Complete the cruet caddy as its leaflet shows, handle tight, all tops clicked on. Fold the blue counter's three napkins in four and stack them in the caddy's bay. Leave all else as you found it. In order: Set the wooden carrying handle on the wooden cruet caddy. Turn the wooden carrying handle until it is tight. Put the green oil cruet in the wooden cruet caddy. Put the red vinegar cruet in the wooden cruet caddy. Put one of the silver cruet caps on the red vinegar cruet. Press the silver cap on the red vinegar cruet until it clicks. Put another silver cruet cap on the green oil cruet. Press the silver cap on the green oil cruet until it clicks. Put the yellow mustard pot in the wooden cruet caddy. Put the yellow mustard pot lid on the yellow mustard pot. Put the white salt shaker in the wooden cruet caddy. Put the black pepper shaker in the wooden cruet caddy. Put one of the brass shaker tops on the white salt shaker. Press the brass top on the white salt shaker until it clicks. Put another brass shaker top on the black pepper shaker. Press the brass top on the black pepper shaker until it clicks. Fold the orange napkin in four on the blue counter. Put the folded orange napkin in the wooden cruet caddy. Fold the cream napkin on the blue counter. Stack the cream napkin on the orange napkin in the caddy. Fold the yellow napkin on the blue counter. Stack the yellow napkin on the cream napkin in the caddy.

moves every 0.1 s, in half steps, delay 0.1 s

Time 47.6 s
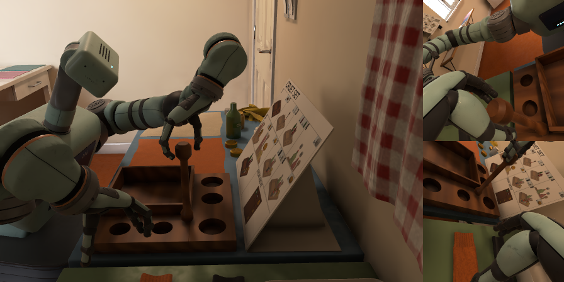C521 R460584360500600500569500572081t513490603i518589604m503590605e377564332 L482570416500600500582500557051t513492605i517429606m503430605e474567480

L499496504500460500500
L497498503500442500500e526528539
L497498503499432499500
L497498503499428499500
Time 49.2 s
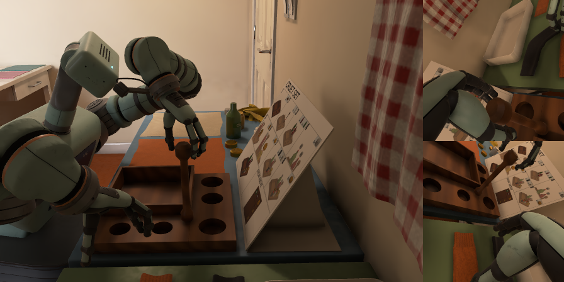C521 R460584360500600500569500572081t513490603i518589604m503590605e377564332 L482570417499600500414499550051t513492605i517429606m503430605e474548498

L499496501499428499500
L497496503500428500500
L497496503500438500500
L497494503499452499500
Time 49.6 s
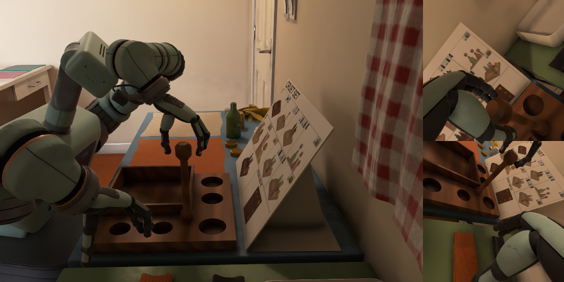C521 R460584360500600500569500572081t513490603i518589604m503590605e377564332 L482570417499600500400499498051t513492605i517429606m503430605e462535490

L497496503499470499500
L499496501500488500500
hold
hold
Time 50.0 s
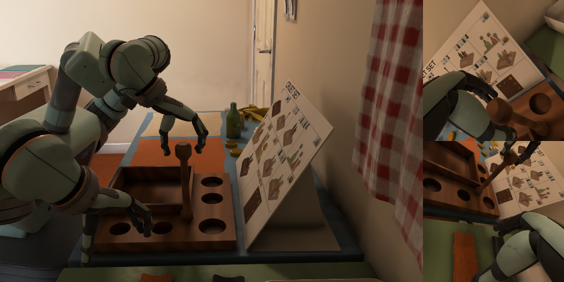C521 R460584360500600500569500572081t513490603i518589604m503590605e378564332 L482570417500600500402500479051t513492605i517429606m503430605e458533487

hold
Lt500495500i500504500m500505500
hold
Lt500495500i500504500m500505500
Lt500495500i500505500m500505500
